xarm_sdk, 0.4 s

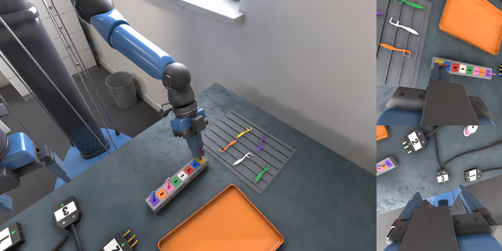R 511 -46 178, 0 0 -100, 0 -100 0, 94. L 552 312 50, 54 -4 -84, 20 -96 17, 5. Camera 806 119 547, -55 35 -76, 55 84 -1
right.set_servo_cartesian([511.1, -46.2, 177.6, 180.0, 0.0, 0.0])
right.set_gripper_position(850)
left.set_servo_cartesian([552.0, 312.2, 49.6, 168.3, -30.7, 17.6])
left.set_gripper_position(48)

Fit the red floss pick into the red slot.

right.set_servo_cartesian([511.1, -46.3, 177.6, 180.0, 0.0, 0.0])
left.set_servo_cartesian([552.2, 312.2, 53.3, 168.3, -30.7, 17.6])
left.set_gripper_position(2)
